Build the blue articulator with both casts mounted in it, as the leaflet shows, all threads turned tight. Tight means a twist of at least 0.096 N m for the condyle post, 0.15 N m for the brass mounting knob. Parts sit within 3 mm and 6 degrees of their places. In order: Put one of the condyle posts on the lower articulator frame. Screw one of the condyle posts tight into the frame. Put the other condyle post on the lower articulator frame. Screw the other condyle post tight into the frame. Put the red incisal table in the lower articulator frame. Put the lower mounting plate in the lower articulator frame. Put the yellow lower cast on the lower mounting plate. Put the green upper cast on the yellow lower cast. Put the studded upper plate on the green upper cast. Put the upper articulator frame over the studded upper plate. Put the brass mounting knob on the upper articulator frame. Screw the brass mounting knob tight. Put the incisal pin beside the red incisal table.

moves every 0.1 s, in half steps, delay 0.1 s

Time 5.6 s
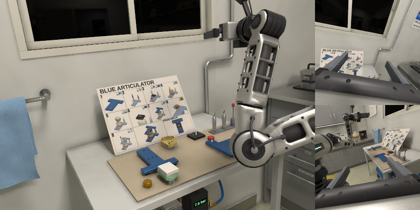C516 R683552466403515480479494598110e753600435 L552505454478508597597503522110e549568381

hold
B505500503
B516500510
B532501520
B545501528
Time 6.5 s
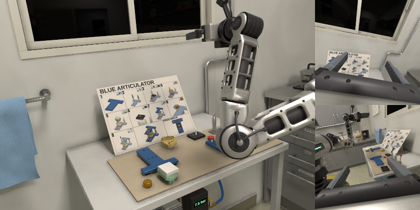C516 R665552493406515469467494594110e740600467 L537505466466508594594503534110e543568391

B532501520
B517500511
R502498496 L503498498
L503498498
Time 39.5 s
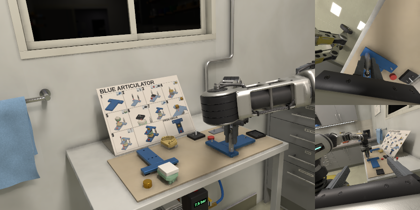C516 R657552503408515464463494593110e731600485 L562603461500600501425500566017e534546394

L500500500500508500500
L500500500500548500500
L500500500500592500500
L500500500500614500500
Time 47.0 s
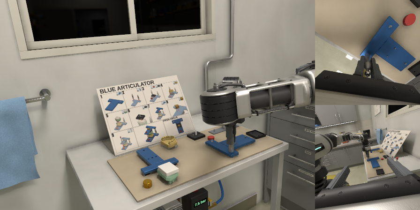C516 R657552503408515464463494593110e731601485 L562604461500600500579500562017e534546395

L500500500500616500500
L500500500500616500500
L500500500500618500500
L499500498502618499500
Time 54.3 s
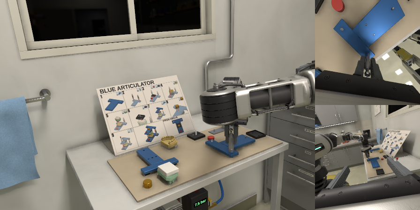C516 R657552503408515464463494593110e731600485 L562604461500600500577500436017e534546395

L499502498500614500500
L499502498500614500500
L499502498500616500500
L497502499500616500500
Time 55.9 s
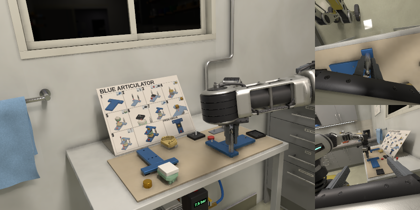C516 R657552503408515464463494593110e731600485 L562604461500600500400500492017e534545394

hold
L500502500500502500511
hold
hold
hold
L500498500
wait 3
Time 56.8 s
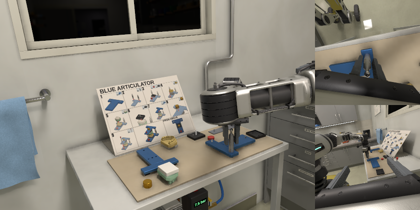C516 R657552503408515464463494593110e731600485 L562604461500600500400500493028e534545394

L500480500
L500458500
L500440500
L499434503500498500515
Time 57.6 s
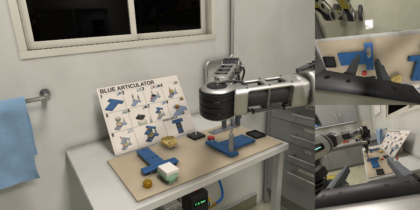C516 R657552503408515464463494593110e731600485 L563586465501600500403501474043e533544401

L508492551500438500500
L508492551501438502500
L508490551501438502500
L509492550500438500500
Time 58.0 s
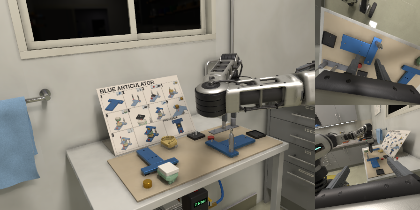C516 R657552503408515464463494593110e731600485 L564584476500600500425500434043e533546413

L509494550500438500500e507500549
L508496551500438500500e508498548
L508498551500438500500e510500547
L508502551500438500500e512504546
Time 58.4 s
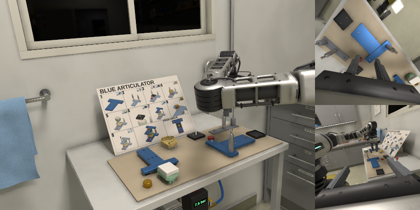C516 R657552503408515464463494593110e731600485 L566583486500600499457500410043e535545422

L508502551501438502500e513502543
L509502550501438502500e515498547
L509502550500438500500e517498548
L508502551502438499500e519504542
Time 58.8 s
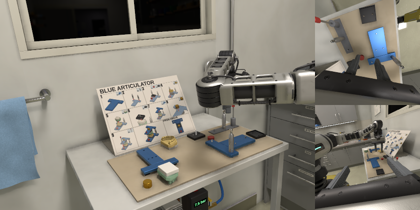C516 R657552503408515464463494593110e731601486 L568584498500600499508499400043e539546435

Re500496496 L508504551503438501500e521502541
L509508550501438502500
L509510552500438500500
L509510552500438500500
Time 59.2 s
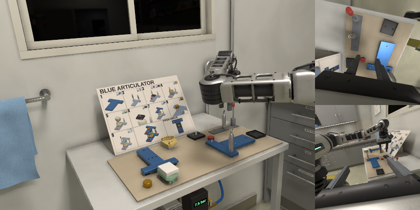C516 R657552503408515464463494593110e731600485 L570585509500600499552499415043e544546444

L508514551501438502500
L508514551503438501500
L509514550502440499500
L507514546500442500500
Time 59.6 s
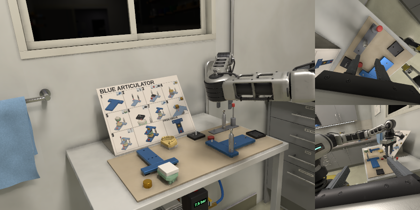C516 R657552503408515464463494593110e731600485 L572588520501600500585499447043e550547453

L507510537501454502500
L505506525501468502500
L501502513500484500500
hold
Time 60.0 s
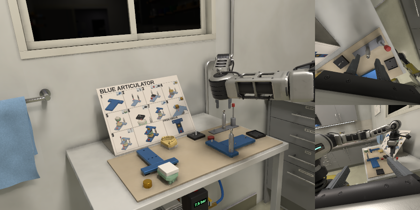C516 R657552503408515464463494593110e731600485 L573590526500600499595500470043e554547458

hold
hold
hold
L502514499503500501500
L503530501
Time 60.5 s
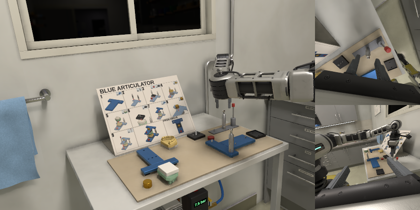C516 R657552503408515464463494593110e731600485 L573590526500600500595500470043e554548457

L502544499
L503550501
L500552500
L500548500
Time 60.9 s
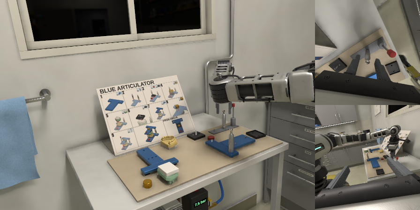C516 R657552503408515464463494593110e731600485 L573599526500600500595500470043e554552456

L500536500
L500524500
hold
L500504500
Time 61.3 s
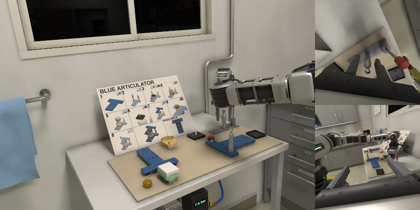C516 R657552503408515464463494593110e731600485 L573606526500600500595500470043e554555456

hold
hold
L500500500500500500460
L500500500500500500460
L500500500500500500465
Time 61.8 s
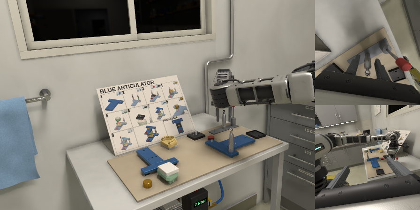C516 R657552503408515464463494593110e731600485 L573606526500600501595500470020e554555456

hold
L500496500
L500482500
L500466500
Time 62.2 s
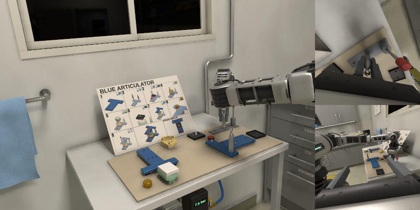C516 R657552503408515464463494593110e731600485 L573605526500600500595500470017e554554456

L500458500
L500460500
L500476500
hold
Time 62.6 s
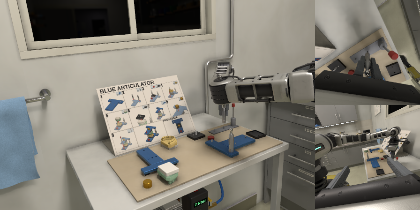C516 R657552503408515464463494593110e731600485 L573597526500600501595500470017e554551457

hold
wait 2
L490494483500490500500
L480488463500480500500
L465482442500468500500
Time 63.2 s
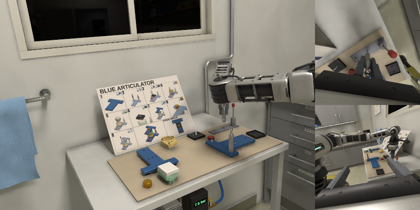C516 R657552504408515464463494593110e731600485 L573597525500600500596500472017e553551455

L455478424500458500500
L448480415500452500500
L449488412499450498500
L448498410499450498500
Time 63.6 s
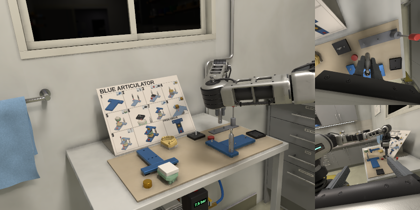C516 R657552503408515464463494593110e731600485 L564593510499600501600501501017e543551441

L449506412499452498500
L452514419499456498500
L460522433498462501500
L475530459498476501500
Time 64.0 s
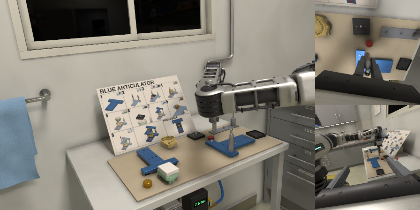C516 R657552503408515464463494593110e731600485 L553594491500600501593499536017e535550421

L489532484500490500500
L497522495
L499508498500500500500
hold
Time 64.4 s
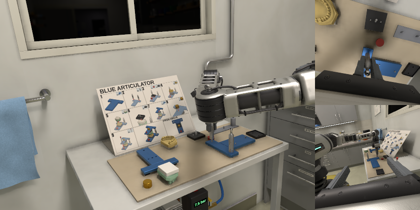C516 R657552503408515464463494593110e731600485 L549600486500600501589500546017e534551415

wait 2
L500502500
L498506501
L498510501497500499500
L501512502
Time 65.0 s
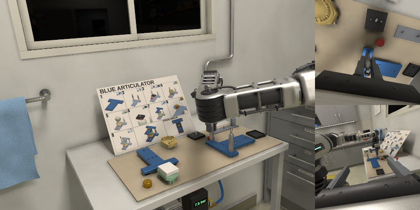C516 R657552503408515464463494593110e731600485 L549601486500600501589500546017e534552415

L503514501
hold
hold
hold
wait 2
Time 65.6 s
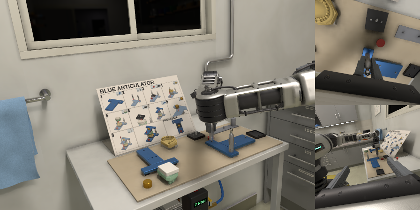C516 R657552503408515464463494593110e731600485 L549601486500600500589500546017e534552416

L502510499
L503506498501502497500
hold
hold
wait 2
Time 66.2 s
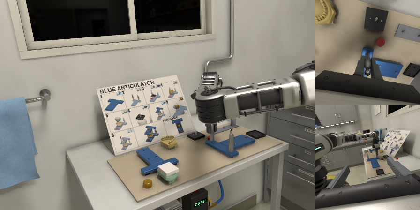C516 R657552503408515464463494593110e731600485 L549602486501600500589499545017e534552415

hold
L500486500501498502500
L500474500
L500474500
L498484501
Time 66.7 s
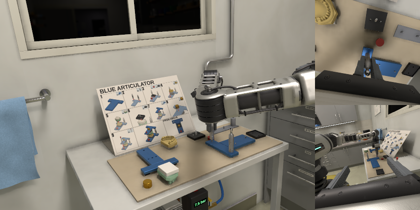C516 R657552503408515464463494593110e731600485 L550599486500600501589500546017e534551415

L498502501
L500516500
L502516499
hold
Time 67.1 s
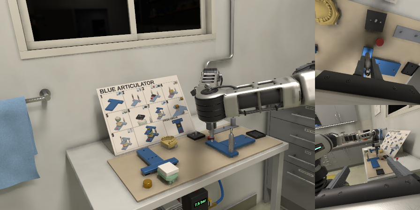C516 R657552503408515464463494593110e731600485 L549599486500600500589500546017e534551415

hold
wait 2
L500502500
L500506500
L500510500
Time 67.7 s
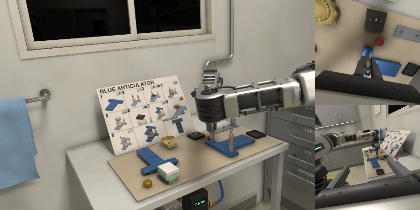C516 R657552503408515464463494593110e731600485 L549600486500600500589500546017e534552415

L500510500
L500510500
L500508500
L500506500
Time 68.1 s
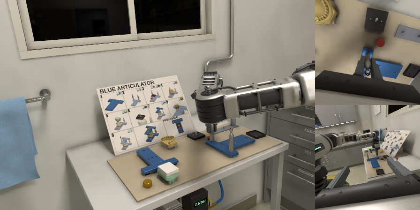C516 R657552503408515464463494593110e731600485 L549602486500600500589500546017e534552415

hold
hold
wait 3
L501502502501548502500
L501502502501596502500
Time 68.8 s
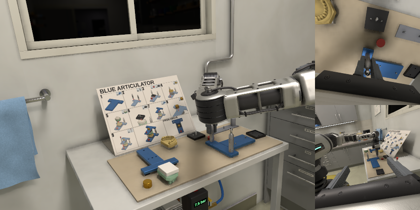C516 R657552503408515464463494593110e731600485 L549602486500600500594500534017e534552415

L501502502500618500500
L501502502500620500500
L503502501501620502500
L502502499501618502500
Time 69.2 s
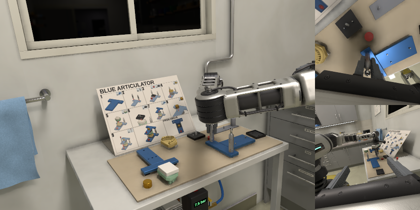C516 R657552503408515464463494593110e731600485 L550602486500600500592500460017e534552415

L502502499498618501500e499492503
L502502499498620501500
L502502499501620502500
L502502499501620502500
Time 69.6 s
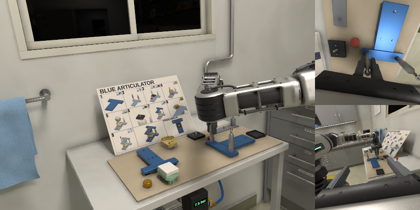C516 R657552503408515464463494593110e731600485 L550603485500600501517501401017e534551415

L502502499499618503500
L502502499499618503500
L502502499500620500500
L499502498500620500500
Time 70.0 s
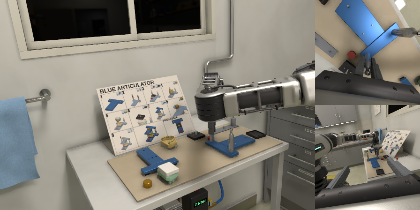C516 R657552503408515464463494593110e731600485 L550603485500600500435500424017e534550415

L499502498500620500500
L499502498498614501500e499492503
L500502500499586503500
L500502500501552502510
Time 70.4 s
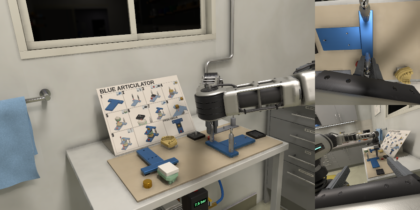C516 R657552503408515464463494593110e731601485 L550603485500600500400500492017e534549414

L500502500500524500500
hold
L500500500
L500500500501492502500
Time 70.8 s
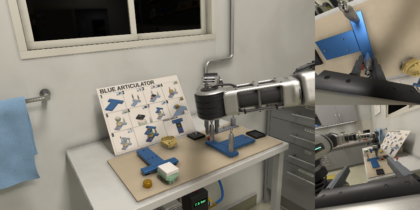C516 R657552503408515464463494593110e731601485 L550603485500600500400500503027e534549414

L500500500501450502500
L500500500500406500500
L502500499500384500500
L501500502500380500500
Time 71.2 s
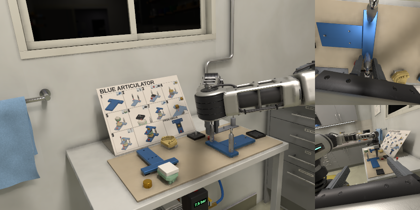C516 R657552503408515464463494593110e731601485 L550603485499600500409500458027e534550414

L501500502502380499500
L501500502502380499500
L500500500500380500500
L501500502500378500500e500496504
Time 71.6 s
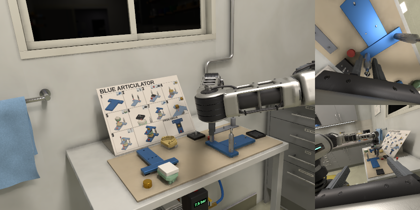C516 R657552503408515464463494593110e731601485 L550603485499600500486500401027e534551415

L499500503502378499500
L498500501502380499500
L498500501502380499500
L498500501500380500500
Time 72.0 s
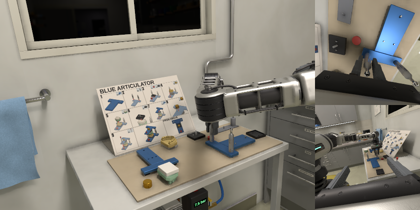C516 R657552503408515464463494593110e731600485 L550603486500600501568501427027e534551415

L500500500500380500500
L500500500500380500500
L500500500502378499500
L498500501502378499500
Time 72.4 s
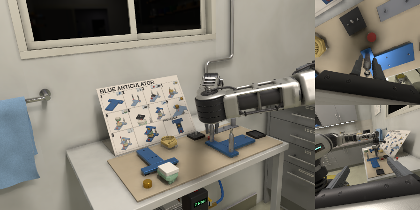C516 R657552503408515464463494593110e731600485 L550603486500600500600500508027e534552415

L497500499500380500500
L499500498500380500500e500500500
L499502498500380500500
L499500498500380500500
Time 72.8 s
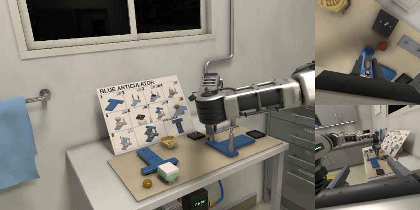C516 R657552503408515464463494593110e731600485 L549603485500600501565500576027e534553415

L500500500500380500500
L500500500500380500500
L500500500502378499500e499496498
L501500497502378499500
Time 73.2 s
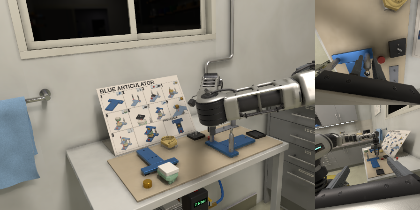C516 R657552503408515464463494593110e731601485 L549603485500600500471499596027e534553415

L501498497500380500500
L501500497500388500473
L500500500500428500500
hold
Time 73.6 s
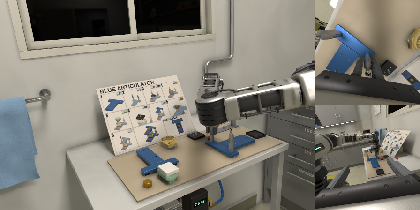C516 R657552503408515464463494593110e731601485 L549603485499600501414499551017e535554414

hold
L500500500500508500500
L500502500500548500500
L500502500500592500500
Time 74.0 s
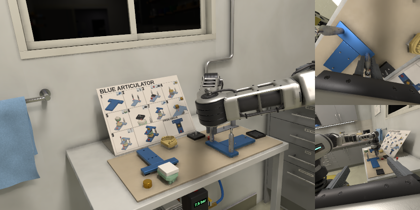C516 R657552503408515464463494593110e731601485 L549603485500600501421499561017e535554414

L500502500498614501500
L500502500498618501500
L500502500498618501500
L500502500498618501500
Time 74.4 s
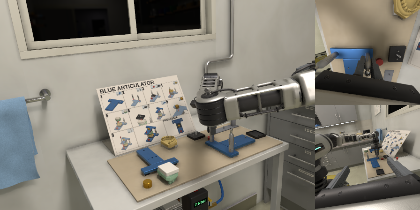C516 R657552503408515464463494593110e731601485 L549603485500600501494499600017e534553415

L501502502498618501500
L501502502500618500500
L501502502501618502500e498488501
L501502502501618502500
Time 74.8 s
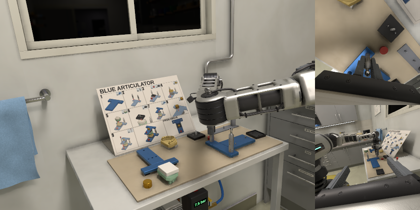C516 R657552503408515464463494593110e731601485 L549603486500600500573500569017e534552415

L501502502500618500500
L501502502499618503500
L503502501501618502500
L502502499500618500500
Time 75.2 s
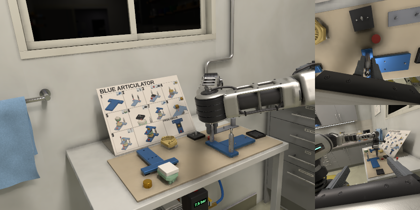C516 R657552503408515464463494593110e731601485 L550603486500600500599500489017e534552415

L502502499500618500500
L502502499501618502500
L502502499499618503500
L502502499498618501500
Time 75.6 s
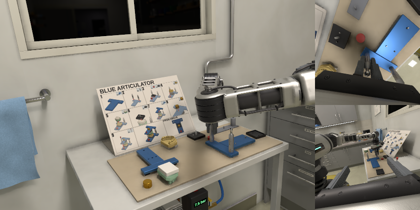C516 R657552503408515464463494593110e731601485 L550603485500600500555500417017e534551415

L502502499500618500500
L502502499501618502500
L502502499499618503500
L500502500499618503500e498492497
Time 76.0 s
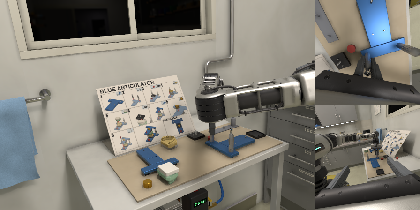C516 R657552503408515464463494593110e731601485 L550603485500600500472500404017e534551415

L499502498500618500500
L499502498500618500500
L499502498499618503500
L500502500499612503500
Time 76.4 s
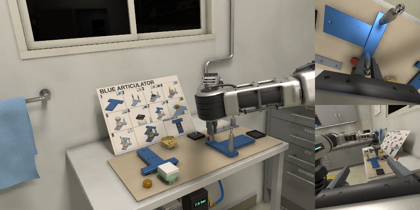C516 R657552503408515464463494593110e731601485 L550603485500600500408500460017e534550414

L500502500500584500500
L500502500500552500510
L500502500501526502500
hold
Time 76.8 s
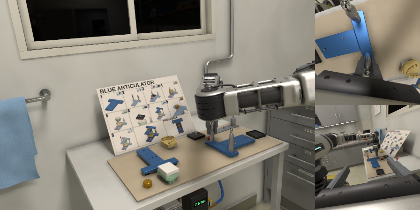C516 R657552503408515464463494593110e731601485 L550603485500600501400500503027e534550414

hold
hold
hold
L500500500500450500500
L500500500500400500500
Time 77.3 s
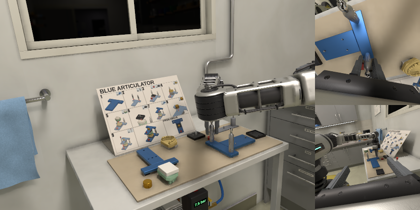C516 R657552503408515464463494593110e731601485 L550603485499600501400499500027e534550414

L503500501500382500500
L503498501502380499500e500496504
L501500502502380499500
L498500501502380499500
